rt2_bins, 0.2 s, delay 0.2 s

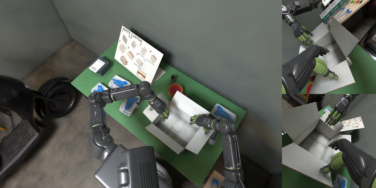R 483 -84 188, 0 1 -100, 1 100 1, 89, tips 16 -3 125, 21 101 126, 4 101 125, -13 101 122, -28 100 105. L 405 164 184, 0 0 -100, 1 100 0, 91, tips 15 5 125, 21 -101 125, 4 -101 125, -12 -102 122, -27 -99 105. Base. Camera 47 -91 1311, 32 34 -89, 63 -77 -7

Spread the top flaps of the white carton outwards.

0 128 128 108 128 128 128 0 128 122 125 128 132 125 128 132 126 128 133 126 129 130 126 128 128 108 128 128 128 0 128 134 124 128 124 126 128 124 126 128 124 126 128 125 126 128 128 128
